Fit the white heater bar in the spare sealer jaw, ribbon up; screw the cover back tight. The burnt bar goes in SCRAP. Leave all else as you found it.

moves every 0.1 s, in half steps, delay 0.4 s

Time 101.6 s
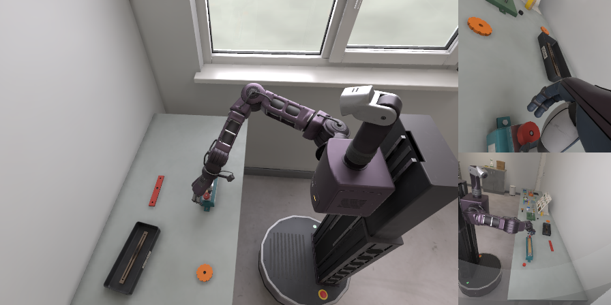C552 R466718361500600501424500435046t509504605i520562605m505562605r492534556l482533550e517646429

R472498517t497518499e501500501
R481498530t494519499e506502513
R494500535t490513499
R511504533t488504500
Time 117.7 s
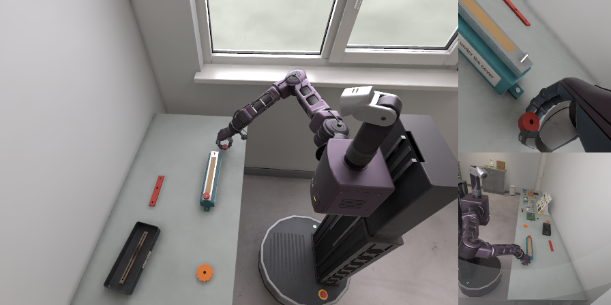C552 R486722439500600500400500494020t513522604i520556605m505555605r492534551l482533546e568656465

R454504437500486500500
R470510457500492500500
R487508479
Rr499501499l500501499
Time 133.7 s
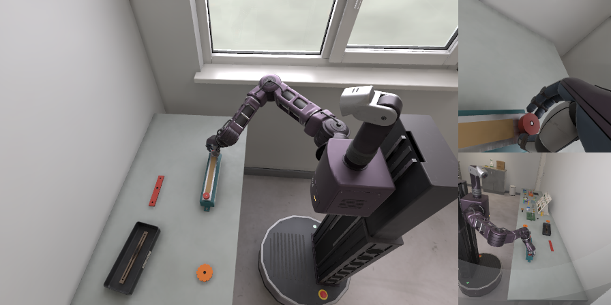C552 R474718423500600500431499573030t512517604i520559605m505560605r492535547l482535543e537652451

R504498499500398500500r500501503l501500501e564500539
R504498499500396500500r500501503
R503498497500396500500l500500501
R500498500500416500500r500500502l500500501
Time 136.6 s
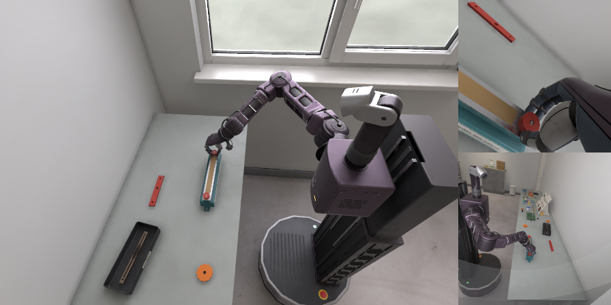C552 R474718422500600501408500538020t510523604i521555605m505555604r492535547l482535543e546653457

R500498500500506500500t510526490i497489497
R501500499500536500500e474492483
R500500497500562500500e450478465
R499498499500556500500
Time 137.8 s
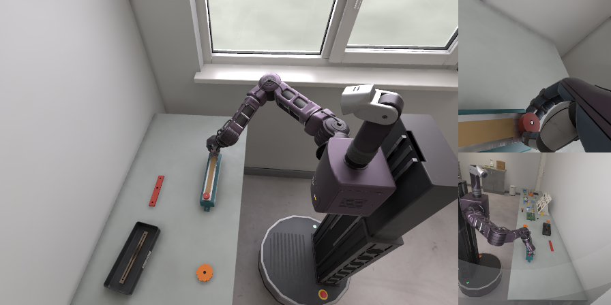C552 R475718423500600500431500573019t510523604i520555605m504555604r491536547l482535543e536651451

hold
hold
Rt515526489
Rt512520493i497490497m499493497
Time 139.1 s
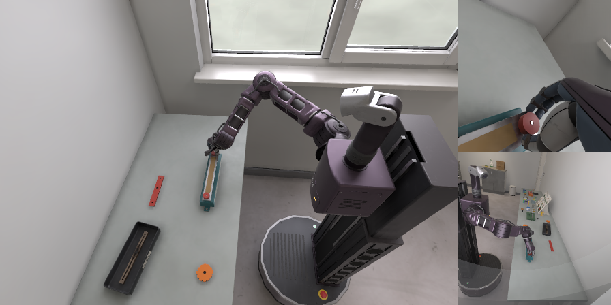C552 R474718422500600500453500588029t509518604i521560605m505560604r491536547l482535543e530644444

R500472497500498500500t500495500i499506500m500506500r500500502l501500501e503468495
R503456495496494504500t500493500i500508500m500508500l501500501e518462505
R505450493487490509500i500507500m500507500l501500501
R506452492478484514500r500500501l500500501
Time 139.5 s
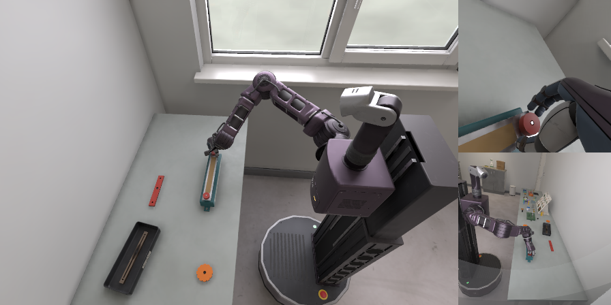C552 R474717423500600500453500588036t512515605i520563605m505563605r491535553l481533548e530642444

R508458490472480517500l500500501
R508464488471478518500r500500501
R508466485471478518500
R507468483469478517500e560530543
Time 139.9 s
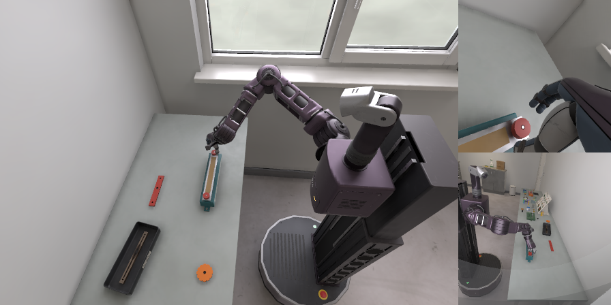C552 R475708421495600492447504585049t512508605i520570605m505571605r491534554l482533549e536637447

R507468481468478518500
R508470482469478520500
R508470479469478520500
R507472478469478520500
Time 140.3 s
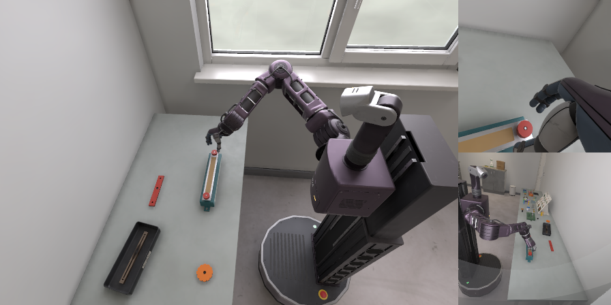C552 R475702418486595471434513574050t512508605i520571605m505571605r491534555l482533550e548640456

R507474478469478520500
R507476478469478520500
R507474475469478520500
R507476475468478518500
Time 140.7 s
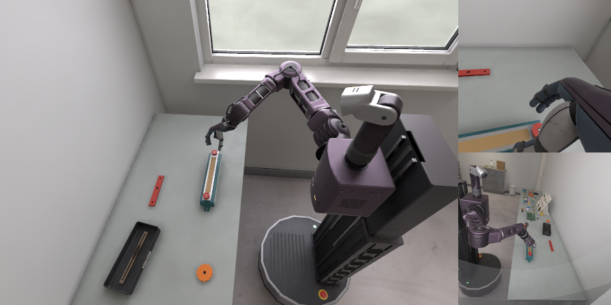C552 R477696414480584450422518560050t512508605i520571605m505571605r491534555l482533550e558645461

R506478476471478518500
R504486483481486512500
hold
R502498496
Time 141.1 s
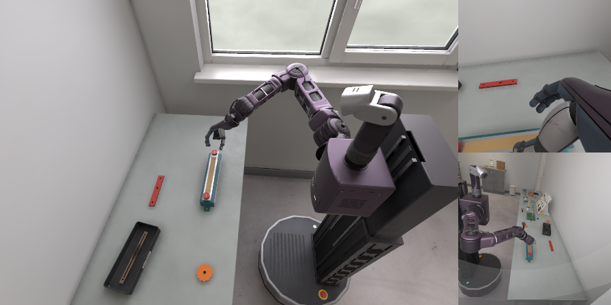C552 R478690408480567429411518542050t512508605i520571605m505571605r491534555l482533550e565649464

hold
hold
hold
hold
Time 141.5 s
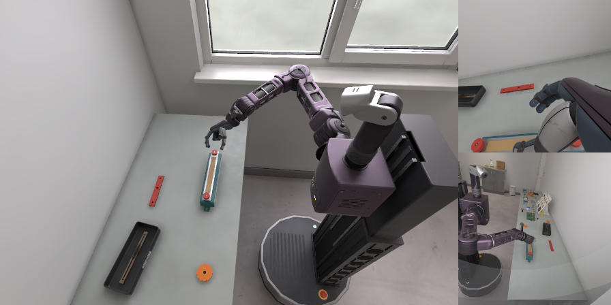C552 R478688407480562424409516537050t512508605i520571605m505571605r491534555l482533550e567651464

hold
hold
hold
hold
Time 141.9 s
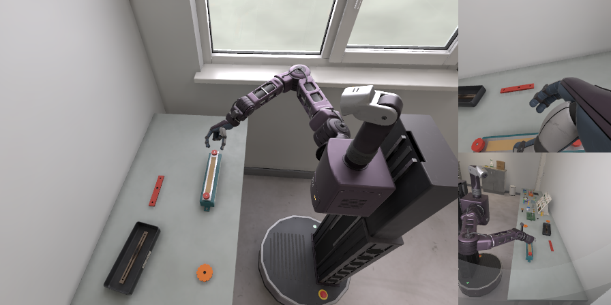C552 R478688407480562424409517537050t512508605i520571605m505571605r491534555l482533550e567651464

hold
hold
hold
hold
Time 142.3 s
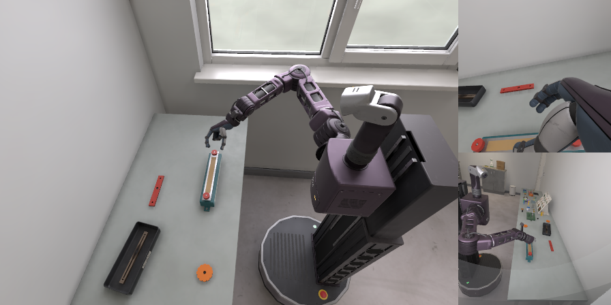C552 R478688407480562424409517537050t512508605i520571605m505571605r491534555l482533550e567651464

done
